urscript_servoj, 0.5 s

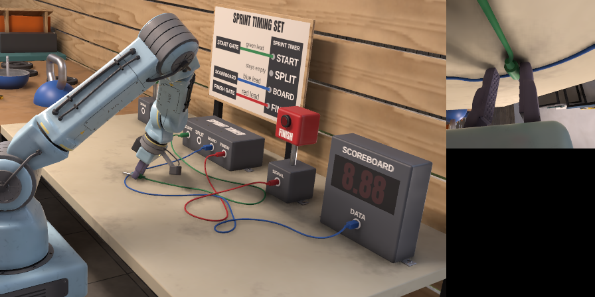R joints 25 45 55 118 -29 46 -103, 438 174 16, -26 35 -90, -80 -60 0, 26. Torso joints 438. Base. Camera -236 -1077 552, 58 76 -30, 81 -58 8
servoj([0.4391, 0.7923, 0.9527, 2.0669, -0.4997, 0.8074, -1.8039])
rq_move(164)
set_torso([0.438])
set_base([0.000, 0.000, 0.0000])

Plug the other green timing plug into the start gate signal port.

servoj([0.4385, 0.7929, 0.9518, 2.0666, -0.5002, 0.8065, -1.8034])
rq_move(255)
set_base([0.000, 0.000, -0.0001])
